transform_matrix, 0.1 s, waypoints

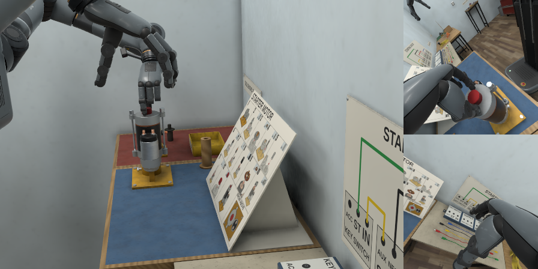R 502 -219 1285, 0 0 -100, 100 0 0, 96, tips 17 -13 122, 29 106 123, 6 107 125, -18 107 121. L 403 425 1064, 0 -1 -100, -8 100 -1, 19, tips 16 -22 123, 26 -71 125, 6 -44 66, -13 -42 59. Base. Camera 675 -1080 1461, -7 95 -31, 100 6 -5
right matrix: 0.000 1.000 0.000 0.502 1.000 0.000 0.000 -0.219 0.000 0.000 -1.000 1.285; gripper: 0.096; thumb: 0.017 -0.013 0.122; index: 0.029 0.106 0.123; middle: 0.006 0.107 0.125; ring: -0.018 0.107 0.121
left matrix: -0.997 -0.083 -0.003 0.403 -0.083 0.996 -0.012 0.425 0.004 -0.012 -1.000 1.064; gripper: 0.019; thumb: 0.016 -0.022 0.123; index: 0.026 -0.071 0.125; middle: 0.006 -0.044 0.066; ring: -0.013 -0.042 0.059
base: 0.000 0.000 0.000

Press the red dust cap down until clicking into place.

right matrix: 0.000 1.000 0.000 0.502 1.000 0.000 0.000 -0.220 0.000 0.000 -1.000 1.285
left gripper: 0.020; index: 0.026 -0.072 0.125; middle: 0.006 -0.043 0.072; ring: -0.013 -0.041 0.065
